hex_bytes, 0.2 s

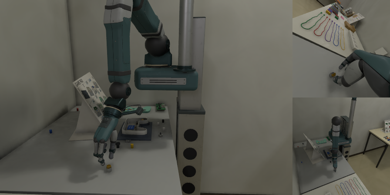R -134 351 615, 0 100 0, -46 0 -89, 16, tips 15 25 124, 15 68 125, 6 44 74. Base. Camera 1178, 0 23 97, 100 1 0

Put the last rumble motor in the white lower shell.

81E8018AD800800800D55800800800800800800800800800800800800
